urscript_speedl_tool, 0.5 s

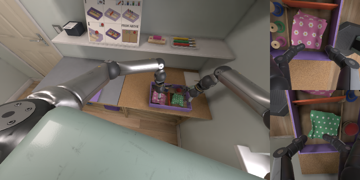R 407 667 349, -20 98 3, 15 0 99, 34, tips 0 -27 145, 23 101 131, 0 25 146, -23 102 129. L 205 669 378, 20 98 -4, -16 -1 -99, 46, tips 0 33 145, 23 -102 129, 0 -31 147, -23 -102 129. Base. Head 19 57. Camera 797, 0 84 54, 100 0 0

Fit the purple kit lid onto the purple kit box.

speedl(in_tool([-0.080, -0.004, -0.136, -0.11, -0.29, -0.02]), a=5) # right
rq_move(185) # right
set_thumb([0.000, 0.000, 0.000]) # right
set_index([0.000, 0.000, 0.000]) # right
set_middle([0.000, 0.000, 0.000]) # right
set_ring([0.000, 0.000, 0.000]) # right
speedl(in_tool([-0.215, -0.018, -0.047, 0.06, -0.22, 0.20]), a=5) # left
rq_move(162) # left
set_thumb([0.000, 0.000, 0.000]) # left
set_index([0.000, 0.000, 0.000]) # left
set_middle([0.000, 0.000, 0.000]) # left
set_ring([0.000, 0.000, 0.000]) # left
set_base([0.000, 0.000, 0.000])
set_head([0.00, 0.00])
